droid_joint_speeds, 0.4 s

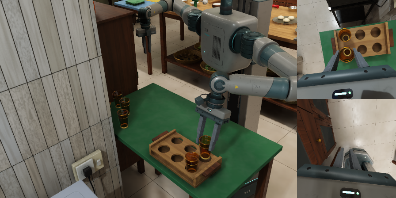R joints 88 106 -83 138 -86 92 -58, 291 -509 868, 0 0 -100, -100 1 0, 22. L joints 87 83 -83 121 79 -85 54, 508 495 873, 25 7 -97, 26 -96 0, 54. Torso joints 588. Base. Camera 1051 1236 1648, -33 -78 -52, -90 43 -7

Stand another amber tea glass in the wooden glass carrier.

[0.00, 0.00, 0.00, 0.00, 0.00, 0.00, 0.00, 0.83, -0.04, 0.00, -0.02, 0.00, -0.04, 0.05, 0.02, 0.61, 0.000, 0.000, 0.000, 0.000]
